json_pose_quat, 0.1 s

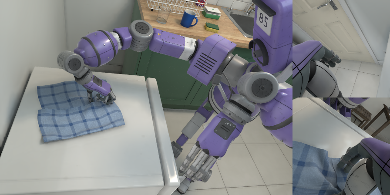R 454 -448 866, -1 1 -100, -66 75 1, 53, tips 15 13 125, 23 82 126, 6 81 124, -10 40 61. L 531 -34 1069, 0 0 -100, -100 0 0, 96, tips 15 12 123, 21 -106 124, 4 -106 125, -13 -107 122. Camera 872 -68 1510, -64 -29 -71, -59 77 23
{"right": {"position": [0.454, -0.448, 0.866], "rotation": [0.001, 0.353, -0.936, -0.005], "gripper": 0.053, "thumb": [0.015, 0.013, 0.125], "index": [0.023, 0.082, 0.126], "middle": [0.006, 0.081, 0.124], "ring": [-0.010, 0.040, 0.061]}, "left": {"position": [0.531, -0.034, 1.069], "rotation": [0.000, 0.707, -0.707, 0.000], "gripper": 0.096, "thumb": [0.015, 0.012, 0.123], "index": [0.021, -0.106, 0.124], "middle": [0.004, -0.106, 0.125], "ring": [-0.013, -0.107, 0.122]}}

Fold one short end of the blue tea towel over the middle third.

{"right": {"position": [0.454, -0.448, 0.863], "rotation": [0.003, 0.353, -0.936, -0.008], "gripper": 0.049, "thumb": [0.015, 0.014, 0.124], "index": [0.023, 0.079, 0.125], "middle": [0.006, 0.077, 0.124], "ring": [-0.010, 0.041, 0.059]}}
